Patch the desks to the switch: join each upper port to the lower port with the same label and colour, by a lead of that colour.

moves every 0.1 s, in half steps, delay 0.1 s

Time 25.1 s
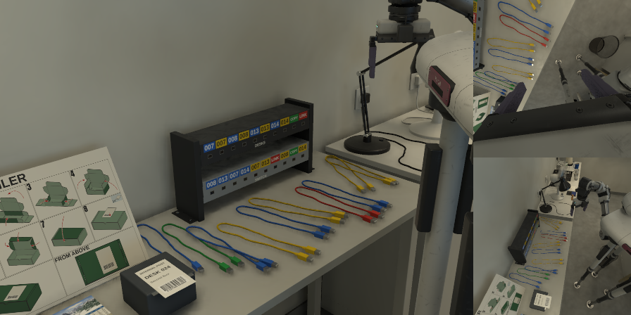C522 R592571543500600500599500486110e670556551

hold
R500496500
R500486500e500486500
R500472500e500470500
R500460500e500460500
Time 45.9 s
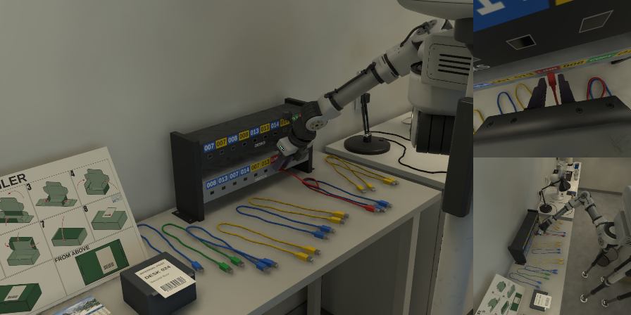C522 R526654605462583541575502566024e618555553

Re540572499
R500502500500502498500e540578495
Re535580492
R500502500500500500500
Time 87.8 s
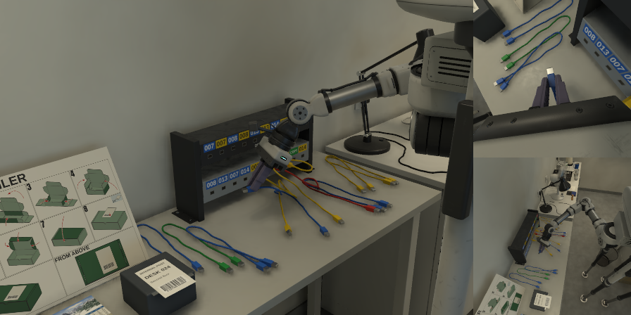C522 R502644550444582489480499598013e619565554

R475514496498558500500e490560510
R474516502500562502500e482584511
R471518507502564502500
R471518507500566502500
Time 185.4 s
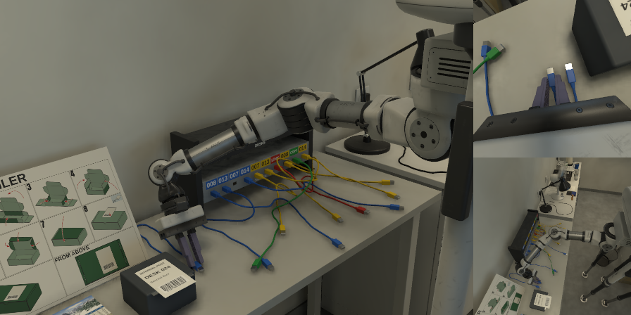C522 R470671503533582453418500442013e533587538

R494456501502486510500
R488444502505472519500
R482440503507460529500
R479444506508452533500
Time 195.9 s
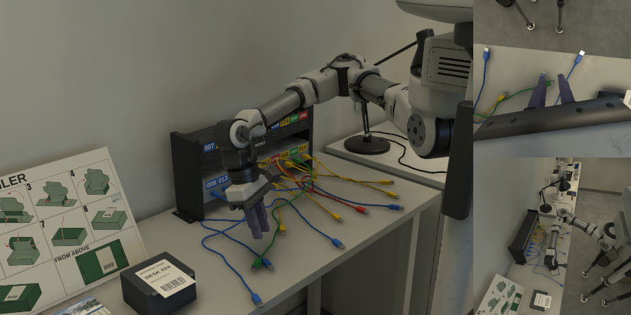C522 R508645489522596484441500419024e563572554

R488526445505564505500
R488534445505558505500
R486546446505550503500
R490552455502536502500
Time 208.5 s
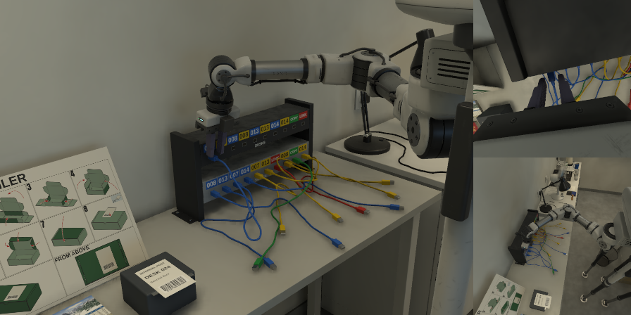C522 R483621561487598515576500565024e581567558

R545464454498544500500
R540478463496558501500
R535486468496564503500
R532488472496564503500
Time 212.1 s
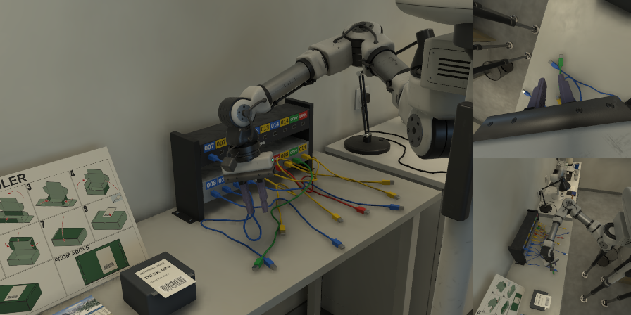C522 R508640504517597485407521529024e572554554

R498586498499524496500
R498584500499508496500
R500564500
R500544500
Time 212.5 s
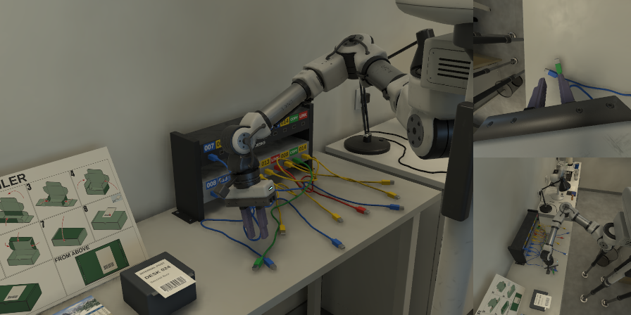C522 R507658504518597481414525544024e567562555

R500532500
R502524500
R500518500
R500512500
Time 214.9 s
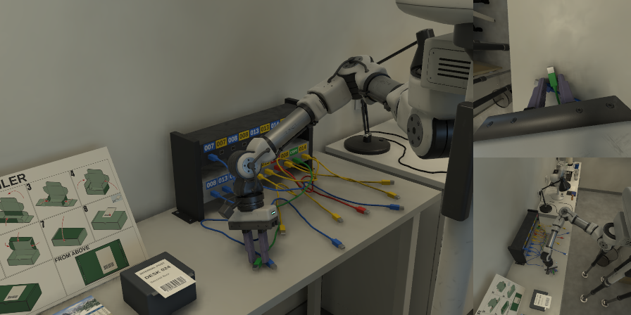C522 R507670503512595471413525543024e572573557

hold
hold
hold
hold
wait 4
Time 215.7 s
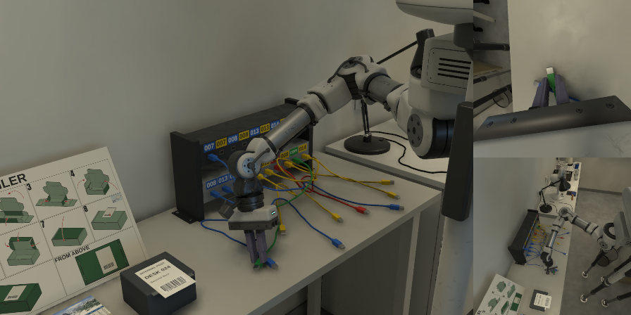C522 R507670503512595471413525543013e572573557

R501490504
R503472508e517486503
R507444515e527472503
R512418524e537454502
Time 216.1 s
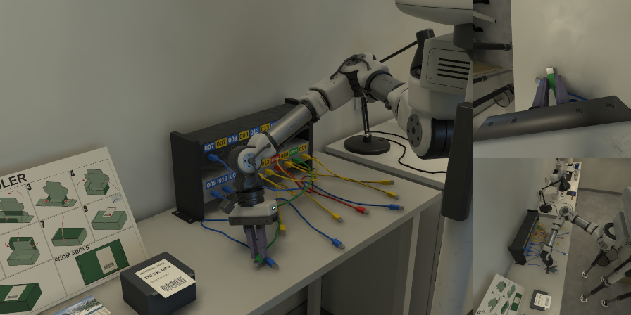C522 R508664505512595471413524543013e575570557

R517402538500500502500e555438501
R525398548501498504500e569442498
R528404554501484504500
R527422552499464504500
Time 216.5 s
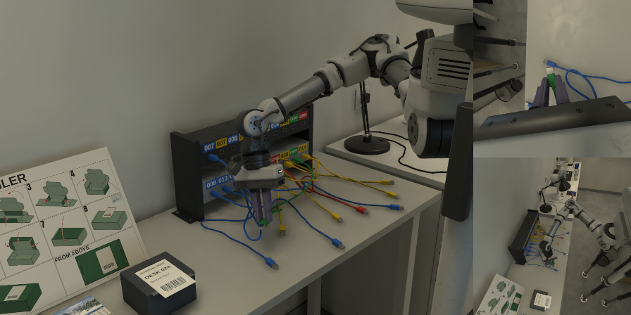C522 R513643515511595472410521539013e588558557

R522440547499448504500
R521456541500440502500
R519464537500436502500
R518468535498436502500
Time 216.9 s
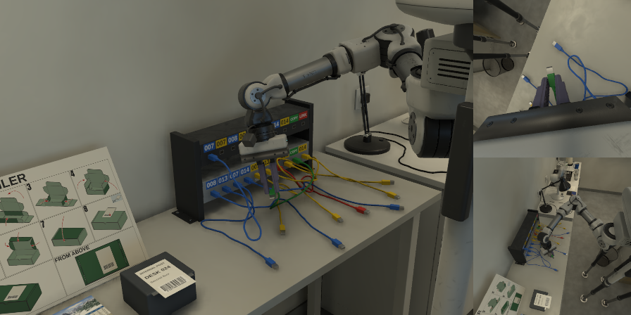C522 R518632524519596478402519498013e592554556

R520470535498436502500
R523472537498436502500
R523472539498436502500
R523474539498436502500
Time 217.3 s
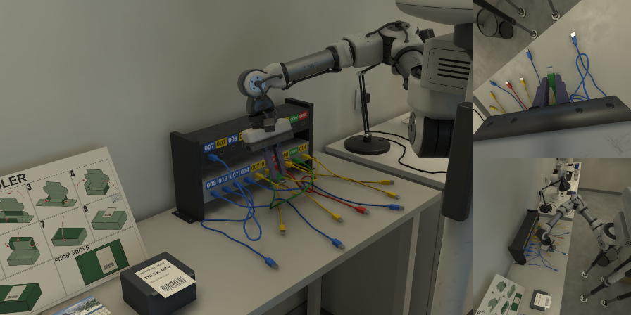C522 R522625532525596487413516453013e594553556

R525476536498436500500
R525476538498438500500e524504500
R525478538496438501500e526504499
R527480538496436501500e530500497
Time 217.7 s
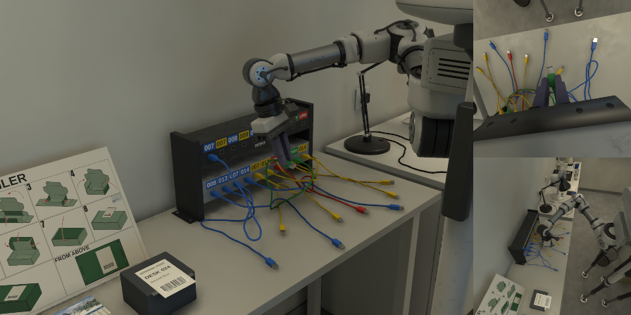C522 R528620540528596497444514418013e600553555

R529482540498436498500
R529484540498436498500
R527484540498436498500
R527486540498436498500
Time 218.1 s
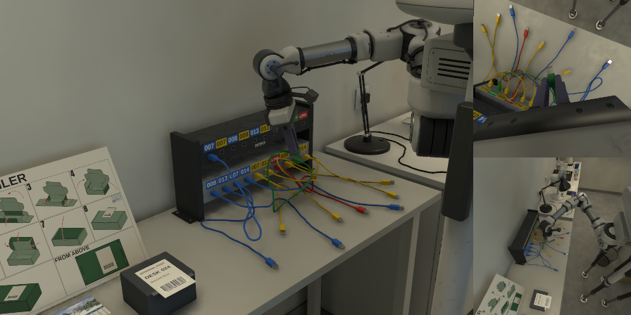C522 R534617549527596509489512401013e607552554

R530490542496436499500
R528490544496436499500
R528492544498438498500
R528494542500438498500
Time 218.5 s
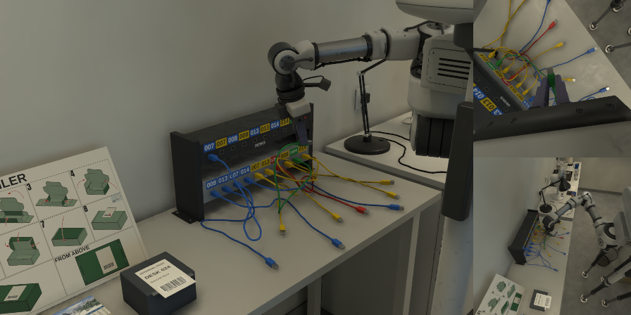C522 R540614558521596518535510407013e617553552

R526494544499436496500
R524494547497436496500
R522498547497436496500
R522498547499436496500
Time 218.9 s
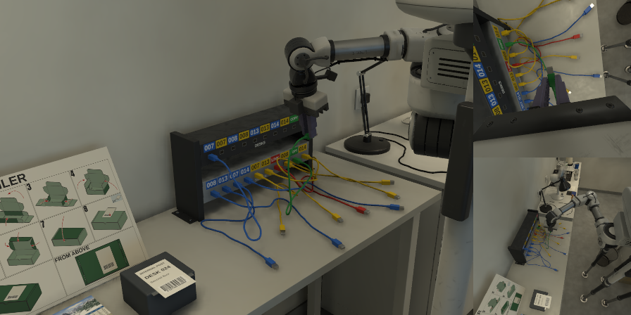C522 R545613568513596525574507433013e627555548

R522498547499438496500
R520500547499438496500
R518502548501436496500
R518504548501436496500
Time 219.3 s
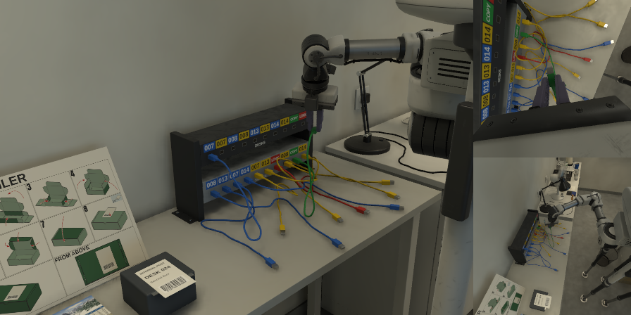C522 R550613578503596528596505474013e636558545

R516504548501436496500e532528486
R515506550502436498500
R513508551502438498500
R512512549501438496500
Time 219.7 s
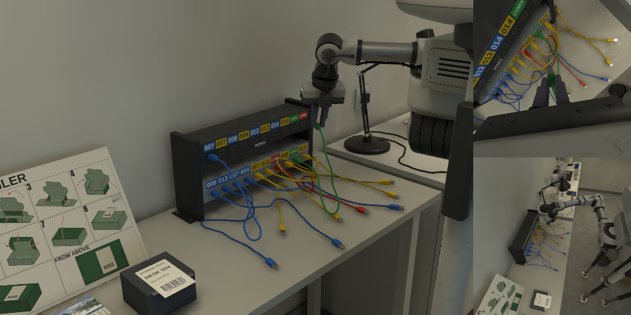C522 R553615590490596527596502526013e642564542

R507516554503438495500
R503524562504438497500
R495532566502450498500
R485540566502468498500
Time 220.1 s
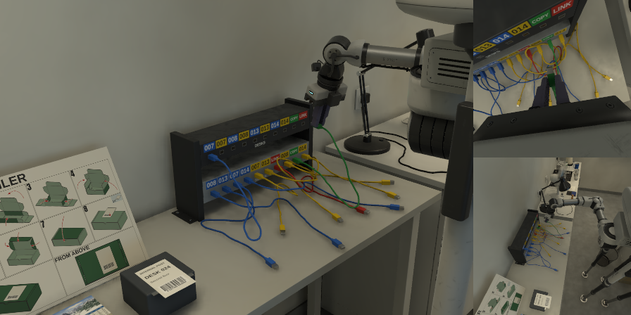C522 R553620602482596523580501560013e641570543

R477538557502484500500
R475526543502494500500
R477514530
R479504522
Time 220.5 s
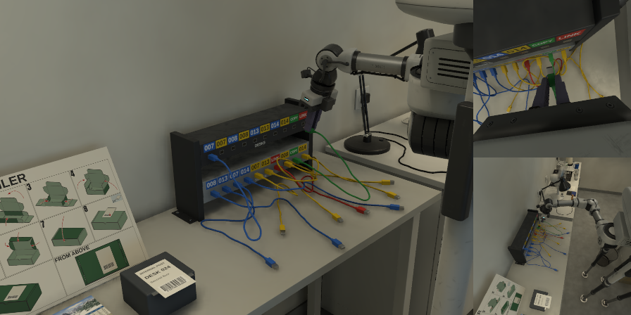C522 R549626612481596522575500566013e634573548

R484500515
R490500510
R495500507
hold
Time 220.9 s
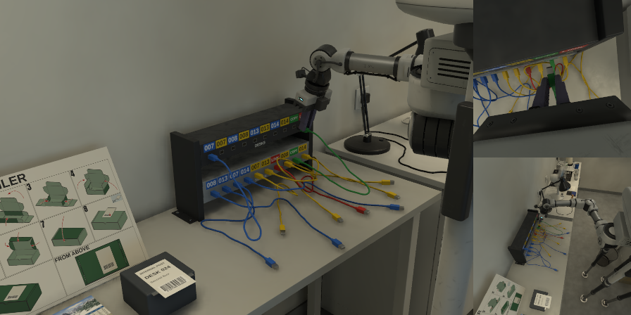C522 R546626615481596522576500566013e631573550

hold
hold
hold
hold
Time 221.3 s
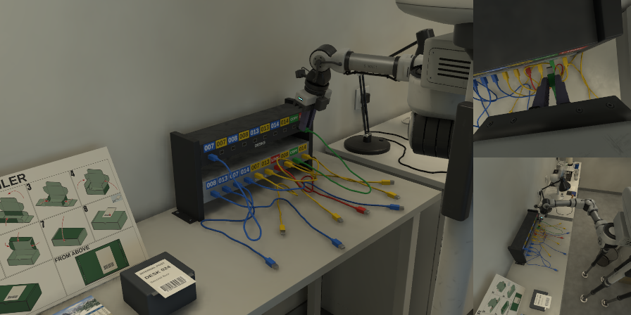C522 R546626615481596522576500566013e631573550

hold
hold
hold
R497500505498496500500
R493500509
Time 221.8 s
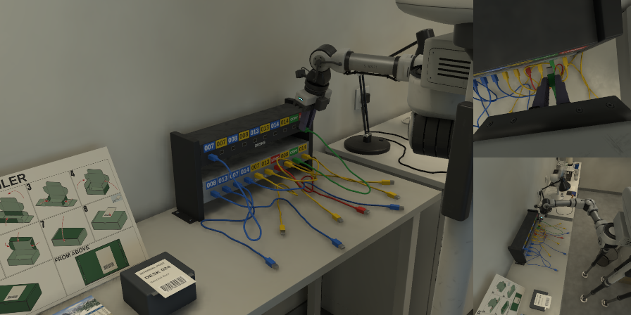C522 R546626615481596522575500566013e630574550

R492500510498496500500
R491500508
R493500507
R495500507
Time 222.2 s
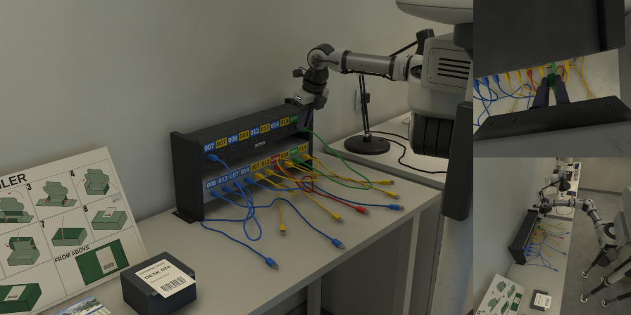C522 R544626617480596521574501568013e628574551

R495500507
R493498507
R493498507
R493500507
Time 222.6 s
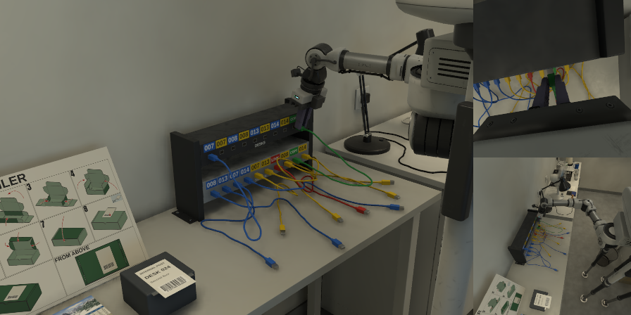C522 R543626618480596520574501568013e626574552

hold
hold
hold
hold
R492498510
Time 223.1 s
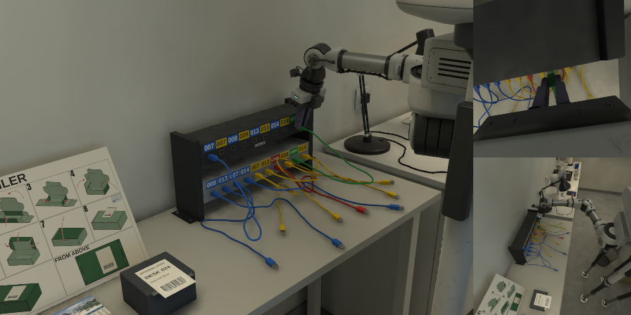C522 R543626619481596520574501568013e625574552

R485498517
R483498517
R481498520
R481500520
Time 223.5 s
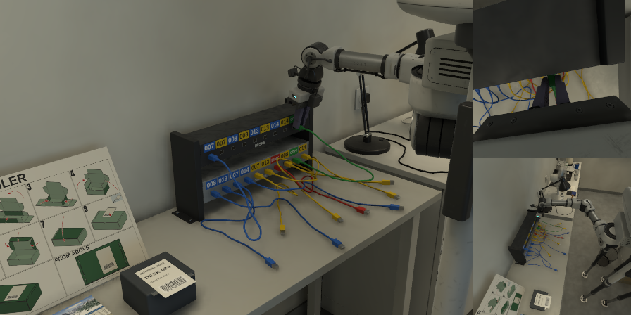C522 R542626620482597518574501568013e622573553

R483498519
hold
hold
R490500510
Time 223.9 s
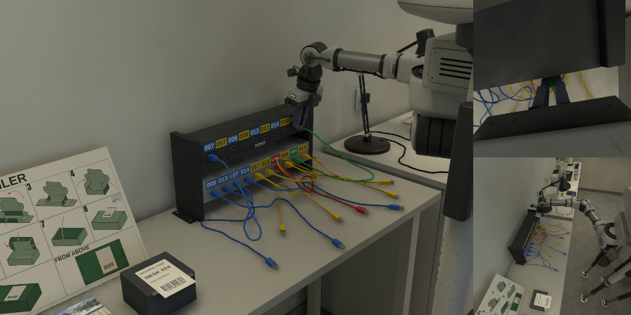C522 R542626620483597517574501568013e621573554

R494500503
R498498500
R500498498
R500498498
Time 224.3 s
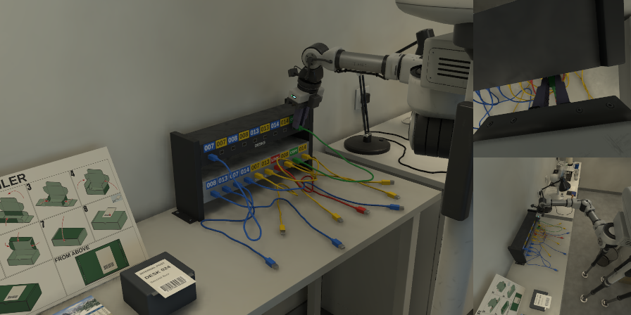C522 R542626620481596520574500568013e624573553

hold
R500498498500500500500
hold
R500498498500500500511
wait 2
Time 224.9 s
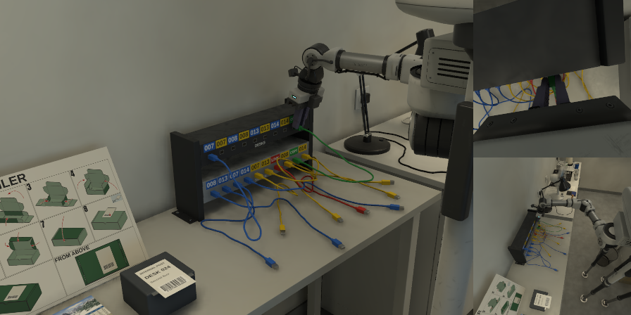C522 R542626620481596521574500567013e624574553

hold
R502498498
R507486495
R514470487
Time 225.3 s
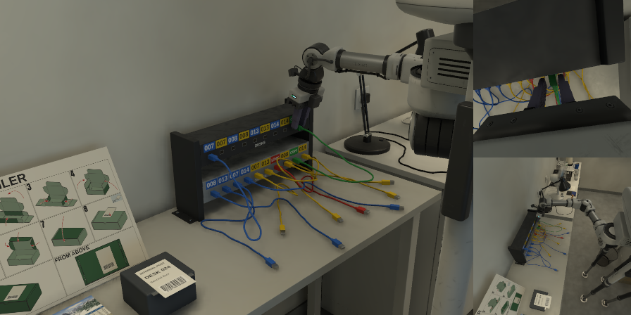C522 R542626619481596521574500567024e625573552

R533456470500504500500e536484484
R553450454500512500500
R563458453498532500500
R562470459498550500500
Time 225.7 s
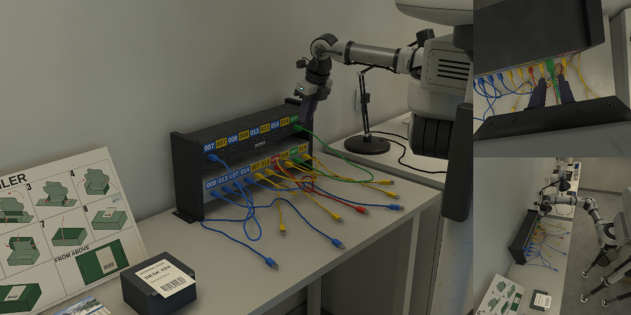C522 R550616612482596522578500562024e635568547

R557482468498560500500
R555488476498562498500
R554490483498562498500
R553492487498562500500
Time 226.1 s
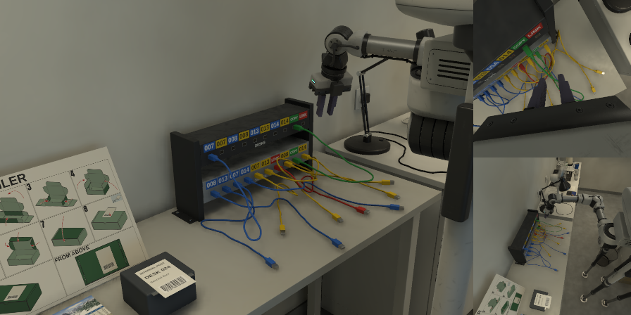C522 R563612606493596527597500523024e642562541

R553496491498562500500
R556498492498562500500
R556498492498562500500e516494487
R556498492498562500500
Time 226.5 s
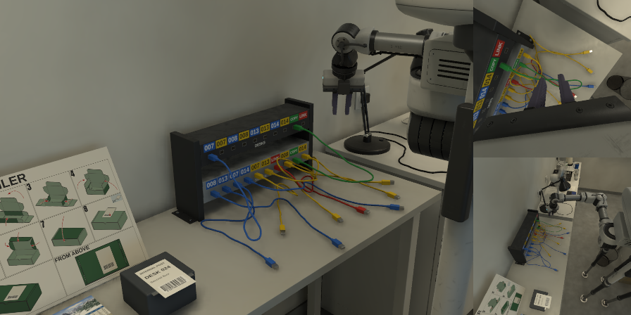C522 R575611604506596526597501476024e646559538

R556500492498562500500
R556504492498564500500
R555504488498564500500
R554504486498562500500
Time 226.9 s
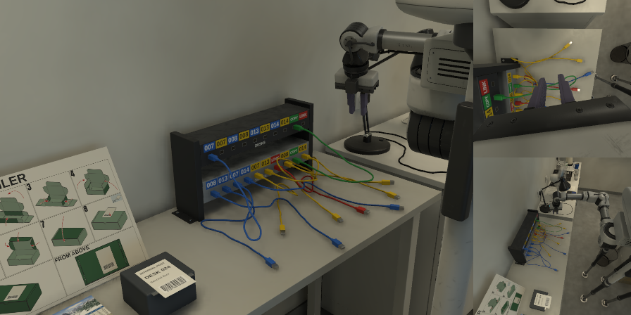C522 R586612602516597519575501434024e648558535

R552506483500562502500
R549510479500562502500
R548514475498562500500
R544518472498562500500
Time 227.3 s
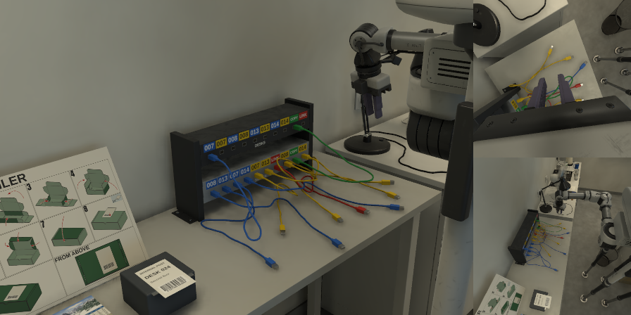C522 R598613598522597510538501407024e652557532

R538526471500562502500
R534534474500562502500
R526542477500562502500
R521546480500562502500e513530494
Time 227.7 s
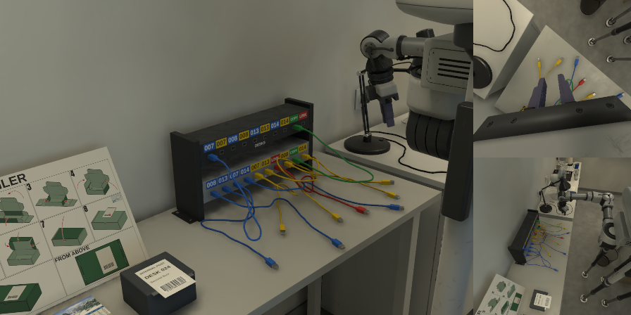C522 R606621591523597497486501401024e656560529

R516552485500562502500
R512552490500562500500
R507554493500562500500
R505556495500562502500
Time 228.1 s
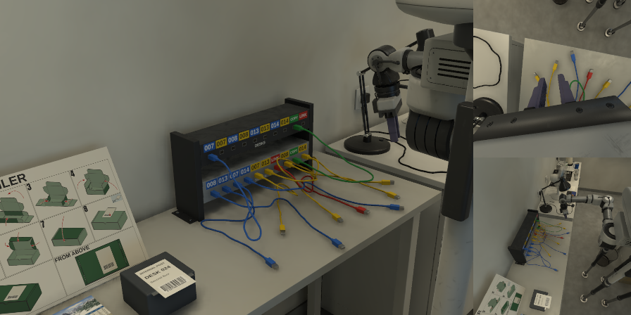C522 R609630589520597489448501415024e657567529

R504566497500558502500
R504576497502552502500
R502586498502534502500
R502588500
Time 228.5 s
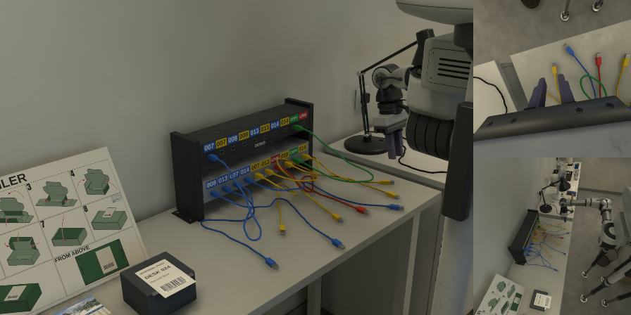C522 R609646588512598483418500443024e658576529

R500574500
R500554500e500534498
R502538502
R500528500
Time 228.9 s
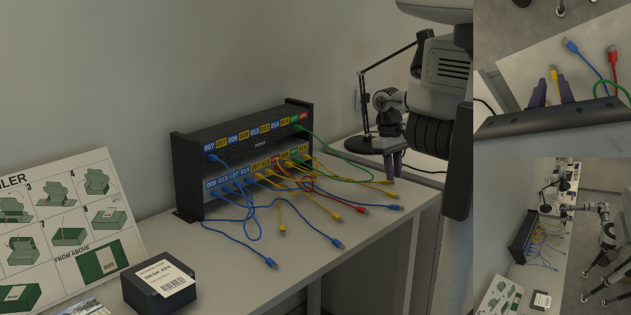C522 R609660588511598483417500445024e657584529

R500520500
R500514500
R500508500
hold
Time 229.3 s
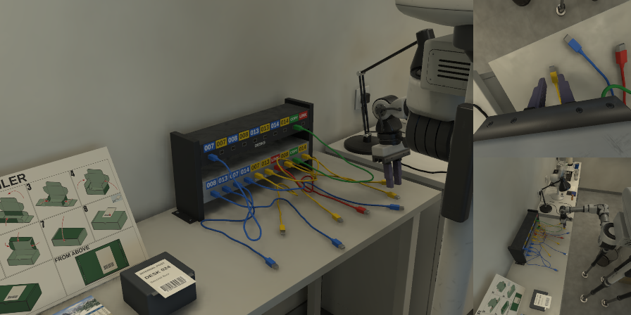C522 R610664588512598483417500445024e657585530

hold
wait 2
R498504500
R496510501
R494520501
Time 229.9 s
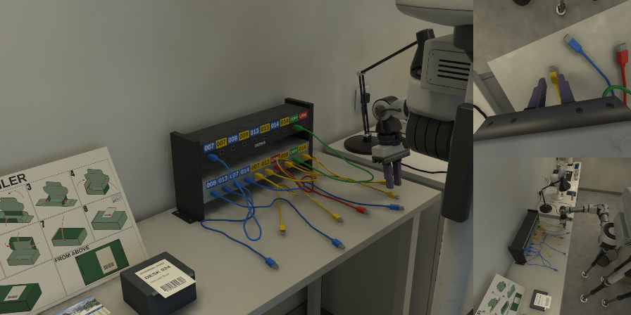C522 R609665588511598483417500444024e657586530

R496524501
R498524500
R500520500
R500516500
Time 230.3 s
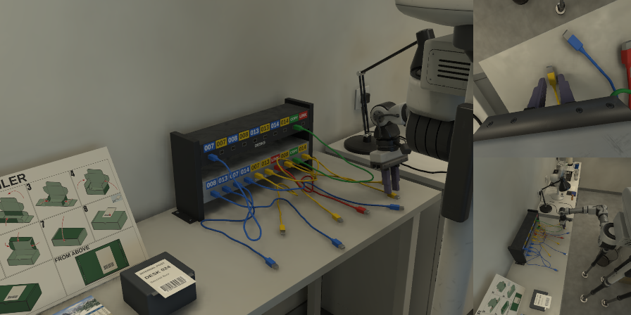C522 R609670588512598483417500444024e656588531

R500510500
hold
hold
hold
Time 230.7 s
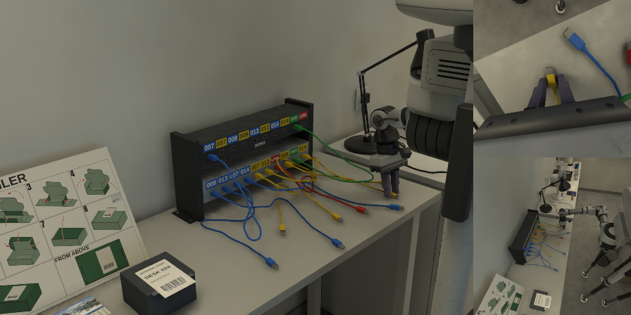C522 R609672588511598483417500444024e655589531

hold
hold
R500500500500500500476
hold
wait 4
